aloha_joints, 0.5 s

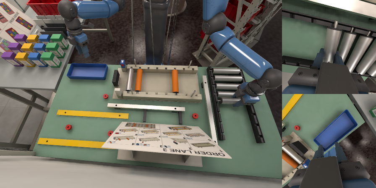R joints 20 -12 130 0 -106 0, 366 -319 186, 19 -7 -98, -34 -94 0, 40. L joints 46 19 71 0 -89 -125, 406 554 57, 0 0 -100, -98 -20 0, 35. Torso joints 830. Base. Camera 785 171 730, -40 -17 -90, -26 96 -6
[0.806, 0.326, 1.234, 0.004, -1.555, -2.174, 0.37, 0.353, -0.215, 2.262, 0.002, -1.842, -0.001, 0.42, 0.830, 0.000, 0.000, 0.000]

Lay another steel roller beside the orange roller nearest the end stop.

[0.641, 0.101, 1.782, 0.058, -1.876, -1.627, 0.27, 0.353, -0.216, 2.263, 0.002, -1.841, -0.002, 0.42, 0.830, 0.000, 0.000, -0.001]
